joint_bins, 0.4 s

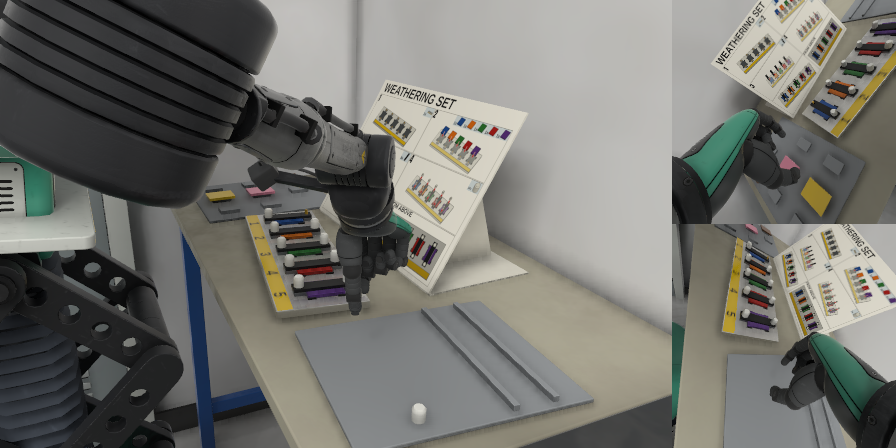R joints 62 84 -85 133 67 -35 1, 357 -194 80, 0 0 -100, 63 78 0, 23, tips 15 20 124, 15 73 126, 7 43 74, -10 40 66, -21 39 60. L joints 89 109 -97 124 98 -42 -22, 371 386 155, 0 0 -100, -86 50 0, 35, tips 15 -12 124, 15 -81 126, 7 -43 74, -10 -40 66, -21 -39 60. Torso joints 260. Base. Camera 65 -768 413, 39 85 -35, 91 -41 0

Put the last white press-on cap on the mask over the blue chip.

123 169 130 105 230 140 9 60 128 128 128 128 128 128 128 128 128 128 128 128 128 128 128 128 128 128 128 128 128 128 94 128 128 128 128 128 128 128 128 128 128 128 128 128 128 128 128 128 128 128
